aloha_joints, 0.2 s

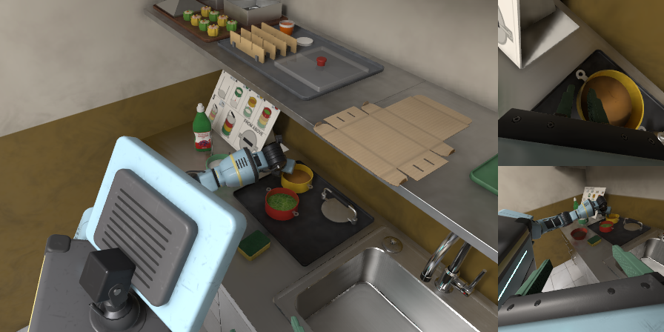R joints 83 36 -21 130 -74 72 -5, 360 -64 319, 2 95 -32, 100 -1 3, 110. L joints 85 53 -41 58 -148 77 51, 628 669 58, 35 52 -78, 83 -56 0, 24. Torso joints 430. Base. Camera 249 -407 1037, 17 74 -65, 98 -22 0
[1.489, 0.932, -0.709, 1.019, -2.579, 1.338, 0.887, 0.22, 1.448, 0.620, -0.366, 2.265, -1.285, 1.255, -0.082, 1.00, 0.430, 0.000, 0.000, 0.000]

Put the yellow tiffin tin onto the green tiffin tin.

[1.473, 0.931, -0.710, 1.017, -2.580, 1.321, 0.896, 0.22, 1.448, 0.620, -0.366, 2.265, -1.285, 1.255, -0.083, 1.00, 0.430, 0.000, 0.000, 0.000]
